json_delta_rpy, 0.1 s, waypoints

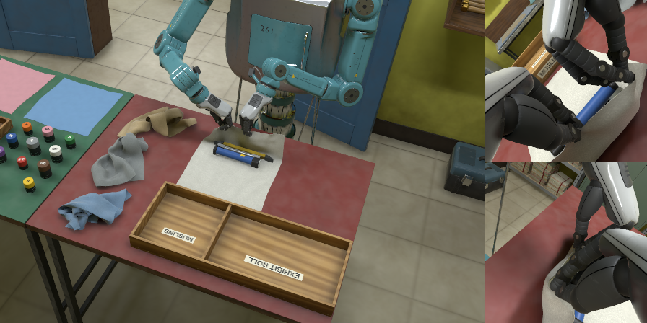R 348 -119 843, -20 1 -98, 6 100 0, 0, tips 14 50 121, 23 51 125, 3 55 126. L 355 -27 844, 6 -2 -100, -96 28 -6, 0, tips 14 -42 125, 22 -48 125, 4 -45 125. Base. Camera 1647 282 2025, -69 -17 -70, -29 95 6

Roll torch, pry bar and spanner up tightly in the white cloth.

{"right": {"position": {"x": -0.8, "y": -0.1, "z": -0.5}, "thumb": {"thumb_x": 5.2, "thumb_y": 20.4, "thumb_z": -12.1}, "index": {"index_x": -3.6, "index_y": -17.3, "index_z": -8.5}, "middle": {"middle_x": 1.5, "middle_y": -11.1, "middle_z": -5.6}}, "left": {"position": {"x": 3.0, "y": -0.1, "z": 3.0}, "rotation": {"roll": 0.1, "pitch": 0.1, "yaw": -0.1}, "thumb": {"thumb_x": 5.2, "thumb_y": -32.6, "thumb_z": -17.1}, "index": {"index_x": -3.9, "index_y": 21.1, "index_z": -10.5}, "middle": {"middle_x": 1.4, "middle_y": 8.7, "middle_z": -5.1}}, "base": {"forward": -0.1, "left": 0.3, "turn_left": 0.0}}
